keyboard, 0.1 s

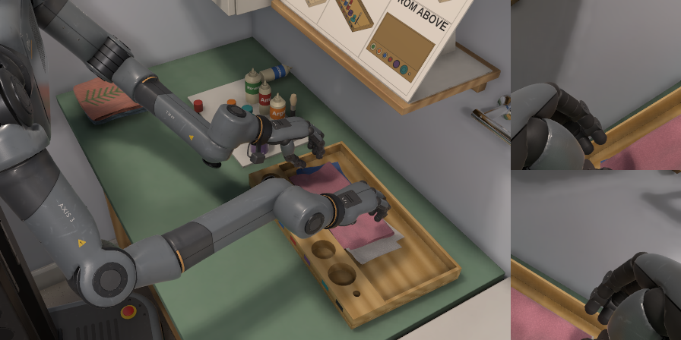R 207 888 804, 29 90 31, 81 -41 42, 25, tips 17 26 124, 25 68 124, 6 67 125, -14 67 121. L 114 888 973, 42 91 7, -81 41 -42, 25, tips 17 -26 123, 25 -67 124, 6 -67 124, -14 -67 121. Camera 991, -1 69 72, 100 1 0

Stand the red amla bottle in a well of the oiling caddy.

R> a2 r8 s1 x1 L> a2 r8 s1 x1
